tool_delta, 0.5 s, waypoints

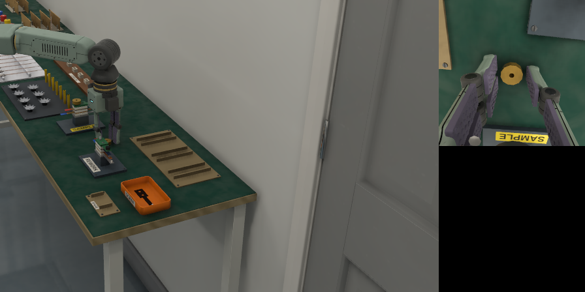R -268 845 1623, 0 100 0, -81 0 -59, 33. Camera 867, 3 47 88, 100 -6 0

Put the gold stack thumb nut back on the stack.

R500500500500500500486
